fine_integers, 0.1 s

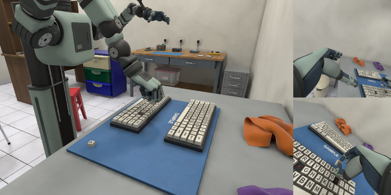R 514 -231 72, 6 18 -98, 95 -30 1, 4, tips 14 25 91, 15 48 92, 6 37 60, -8 34 54. L 446 223 343, 22 -88 -42, -98 -20 -9, 81, tips 13 10 103, 18 -89 104, 3 -89 105, -11 -90 102. Base. Camera 620 -776 311, -21 90 -37, 97 23 0
51400,-23149,7169,-24401,-17911,-2391,447,1434,2546,9059,1518,4839,9233,570,3667,6005,-840,3381,5386,44593,22279,34295,16844,-14611,11653,8060,1260,1028,10332,1776,-8898,10427,336,-8947,10526,-1057,-9013,10208,0,0,0

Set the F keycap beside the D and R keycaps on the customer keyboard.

51010,-22152,7223,-25929,-15749,-2604,181,1434,2724,8980,1527,4641,9067,565,3666,5993,-841,3379,5437,44594,22315,34290,16839,-14624,11665,8060,1260,1026,10333,1776,-8897,10428,336,-8946,10527,-1057,-9014,10208,-1,1,1
